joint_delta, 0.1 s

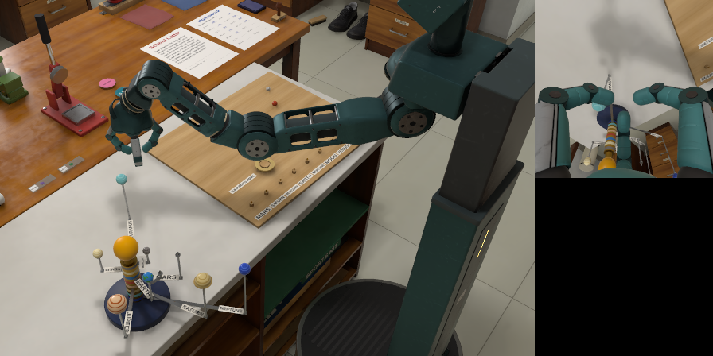R joints -42 72 62 -13 -95 -166, 551 397 223, 0 0 -100, -92 -39 0, 28, tips 0 -23 136, 19 11 136, -19 11 136. Torso joints 515. Base. Camera -352 1035 1167, 45 -57 -69, -77 -64 2

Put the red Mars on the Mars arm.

R550484523498493497499i500500500m500500500 B500500500
